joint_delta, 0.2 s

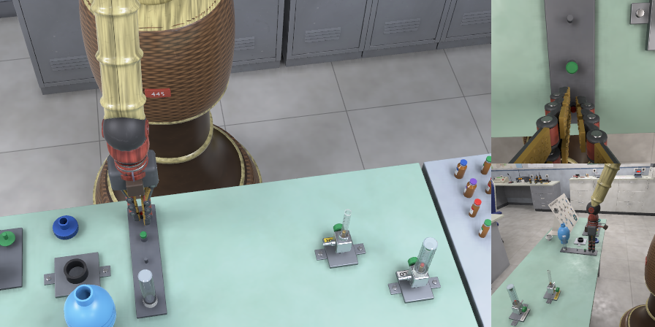R joints 3 24 36 97 0 22 -11, 539 -23 819, 1 0 -100, 14 -99 0, 6. Torso joints 258. Camera 1432 159 2202, -59 2 -81, 3 100 0

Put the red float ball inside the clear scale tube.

R498489497507500508502498
